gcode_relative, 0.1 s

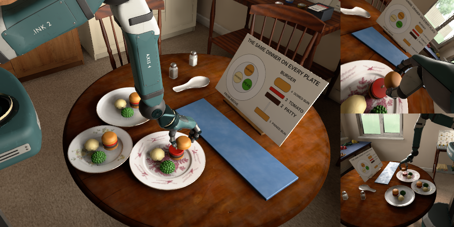R 555 -68 84, 1 0 -100, 99 -17 1, 49, tips 15 14 124, 24 78 125, 7 78 125. Base. Camera 115 -616 817, 43 62 -65, 82 -57 0

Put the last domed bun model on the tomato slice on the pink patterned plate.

G91 G1 X-1.3 Y-1.0 Z0.1 A0.0 B0.0 C0.0 S33.9
